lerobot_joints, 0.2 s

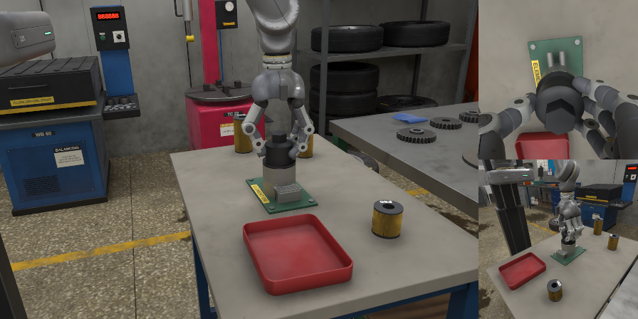R joints -16 55 -9 97 7 33 -11, 615 87 120, 0 0 -100, 100 -1 0, 57, tips 0 -39 175, 30 28 177, 0 41 178, -30 27 177. Torso joints 910. Camera 439 -731 429, 10 92 -38, 99 -12 -5
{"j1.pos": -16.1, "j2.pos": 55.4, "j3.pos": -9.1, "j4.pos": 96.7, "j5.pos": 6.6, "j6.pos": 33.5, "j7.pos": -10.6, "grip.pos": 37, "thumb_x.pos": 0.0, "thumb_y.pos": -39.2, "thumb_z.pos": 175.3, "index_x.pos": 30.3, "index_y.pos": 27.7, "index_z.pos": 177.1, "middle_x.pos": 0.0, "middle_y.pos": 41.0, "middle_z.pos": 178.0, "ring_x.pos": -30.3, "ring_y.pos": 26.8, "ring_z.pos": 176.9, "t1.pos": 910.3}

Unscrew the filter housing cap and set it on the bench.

{"j1.pos": -11.1, "j2.pos": 55.1, "j3.pos": -2.9, "j4.pos": 96.4, "j5.pos": -2.7, "j6.pos": 33.0, "j7.pos": -29.0, "grip.pos": 28, "thumb_x.pos": 0.0, "thumb_y.pos": -8.6, "thumb_z.pos": 165.6, "index_x.pos": 30.3, "index_y.pos": 14.8, "index_z.pos": 173.1, "middle_x.pos": 0.0, "middle_y.pos": 17.4, "middle_z.pos": 172.9, "ring_x.pos": -30.3, "ring_y.pos": 14.8, "ring_z.pos": 173.7, "t1.pos": 910.4}
